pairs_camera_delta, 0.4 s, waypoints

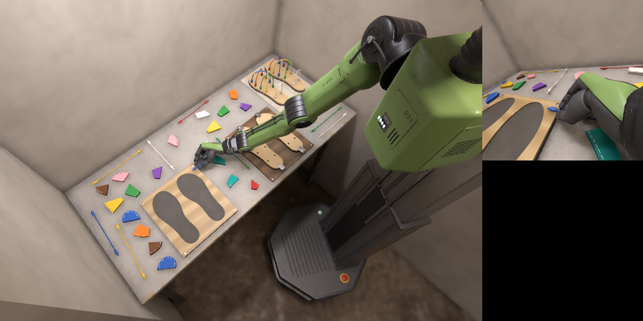R -174 17 1233, -54 77 33, -74 -62 24, 0, tips 15 36 124, 16 58 126, 7 44 74, -10 40 66. Base. Camera 1105, 1 -49 -87

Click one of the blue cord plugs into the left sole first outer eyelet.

position x=-1 y=+8 z=-1 rotation rx=+0.1 ry=+0.0 rz=-0.1 thumb thumb_x=+0 thumb_y=+7 thumb_z=+0 index index_x=+1 index_y=-9 index_z=+0 middle middle_x=+0 middle_y=+0 middle_z=-1 ring ring_x=+0 ring_y=+0 ring_z=-1
